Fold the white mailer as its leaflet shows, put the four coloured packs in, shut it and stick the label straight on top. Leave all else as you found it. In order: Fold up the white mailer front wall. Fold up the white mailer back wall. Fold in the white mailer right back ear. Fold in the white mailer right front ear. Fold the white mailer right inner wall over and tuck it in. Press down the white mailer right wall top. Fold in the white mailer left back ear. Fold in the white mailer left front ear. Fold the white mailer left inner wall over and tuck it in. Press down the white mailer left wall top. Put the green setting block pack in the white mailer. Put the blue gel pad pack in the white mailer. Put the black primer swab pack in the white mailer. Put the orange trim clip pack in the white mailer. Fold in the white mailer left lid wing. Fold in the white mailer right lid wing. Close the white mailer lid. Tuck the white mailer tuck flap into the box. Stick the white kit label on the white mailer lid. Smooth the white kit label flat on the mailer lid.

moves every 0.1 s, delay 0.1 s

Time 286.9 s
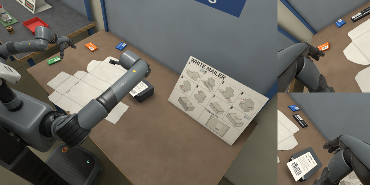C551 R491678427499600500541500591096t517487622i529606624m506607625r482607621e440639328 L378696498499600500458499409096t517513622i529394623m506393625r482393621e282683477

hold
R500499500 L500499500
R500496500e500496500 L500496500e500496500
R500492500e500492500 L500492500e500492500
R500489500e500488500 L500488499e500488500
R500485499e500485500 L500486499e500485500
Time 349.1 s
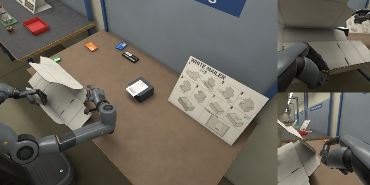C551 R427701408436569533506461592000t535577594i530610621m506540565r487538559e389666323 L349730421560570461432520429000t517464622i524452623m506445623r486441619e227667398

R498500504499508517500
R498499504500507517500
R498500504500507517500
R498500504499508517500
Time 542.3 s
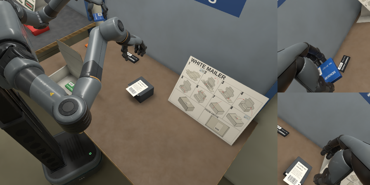C551 R485647436500600500569500572052t517513623i527581625m506581624r484581621e447614327 L429648525500600500404500471053t517489623i527420624m506419625r484419621e339656524

B500500573
R499500500 B500500567
B500500557
B500500546
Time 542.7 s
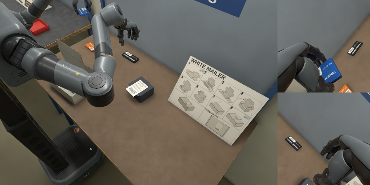C551 R476647465500600500552500585052t517513623i527581625m506581624r484581621e462615351 L403648539500600500413500451053t517489623i527420624m506419625r484419621e315656520

R501500498 L501499498 B500500532
B500500518
R501500497 L502499498
L502500499
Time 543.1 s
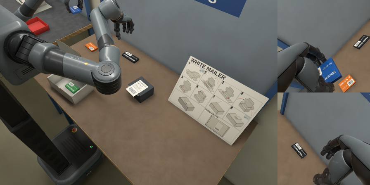C551 R471647476500600500545500589052t517513623i527581625m506581624r484581621e468615364 L392648544500600500417500444053t517489623i527420624m506419625r484419621e304656517

R501500499
L500500500500501500500
hold
hold
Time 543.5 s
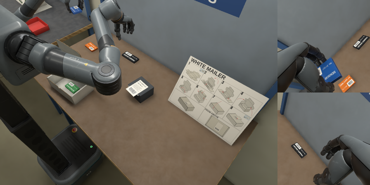C551 R472647475500600500545500589052t517513623i527581625m506581624r484581621e468614363 L393648543500600500416500445053t517489623i527420624m506419625r484419621e304656517

hold
hold
R502517514500502500500t500498500i500501500m500502500r500502500
R503534529500504500500t500497500i500502500m500503500r500503500
R502542537500505500500t500496500i500503500m500503500r500503500
